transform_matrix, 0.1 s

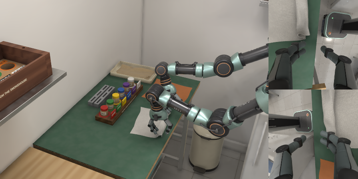R 551 -66 69, -41 18 -89, 91 0 -42, 38, tips 0 -28 146, 12 27 147, -12 27 147. L 546 136 71, -16 -12 -98, -99 -2 16, 41, tips 0 29 145, 12 -28 147, -12 -28 147. Base. Camera 166 1326 1106, 34 -77 -54, -91 -42 2
right matrix: 0.080 0.907 -0.413 0.551 0.984 -0.004 0.181 -0.066 0.162 -0.421 -0.893 0.069; gripper: 0.038; thumb: 0.000 -0.028 0.146; index: 0.012 0.027 0.147; middle: -0.012 0.027 0.147
left matrix: 0.037 -0.987 -0.155 0.546 -0.993 -0.018 -0.119 0.136 0.115 0.159 -0.981 0.071; gripper: 0.041; thumb: 0.000 0.029 0.145; index: 0.012 -0.028 0.147; middle: -0.012 -0.028 0.147
base: 0.000 0.000 0.000

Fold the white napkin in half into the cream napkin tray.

right matrix: 0.076 0.917 -0.391 0.554 0.984 -0.006 0.175 -0.067 0.158 -0.398 -0.903 0.070; thumb: 0.000 -0.029 0.145; middle: -0.012 0.028 0.147
left matrix: 0.036 -0.988 -0.148 0.547 -0.992 -0.018 -0.122 0.134 0.117 0.151 -0.982 0.072; thumb: 0.000 0.030 0.145
